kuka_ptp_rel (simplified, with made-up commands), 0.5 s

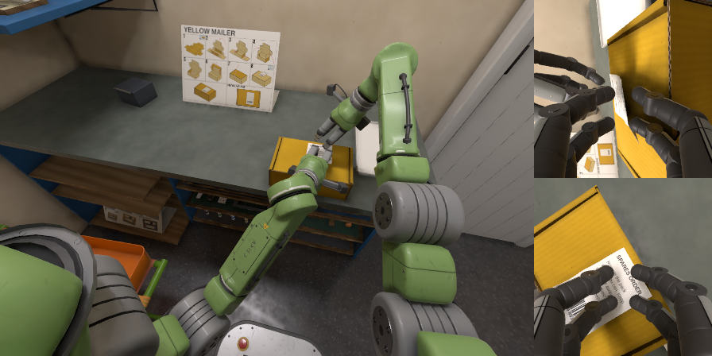R joints -8 41 65 10 71 -133 95, 654 -28 925, 10 38 -92, 87 -48 -10, 17, tips 18 -17 146, 18 16 147, -18 14 146, -18 -14 146. L joints -33 -25 63 95 5 -84 39, 564 -20 914, 88 -20 -44, -42 10 -90, 16, tips 19 16 147, 18 -16 147, -18 -16 146, -18 15 147. Torso joints 520. Base. Head 14 50. Camera 108 18 1362, 62 15 -77, 24 -97 0

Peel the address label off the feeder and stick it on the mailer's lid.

R: PTP_REL {A1 -5.97, A2 6.02, A3 0.25, A4 -9.14, A5 -13.77, A6 -0.73, A7 30.99}
R: GRIP(13.8)
R: SET_thumb({thumb_x 0.0, thumb_y 2.2, thumb_z 0.1})
R: SET_index({index_x 0.0, index_y -1.1, index_z 0.1})
L: PTP_REL {A1 -0.06, A2 0.08, A3 -0.08, A4 -0.09, A5 -0.10, A6 0.10, A7 0.03}
L: GRIP(15.8)
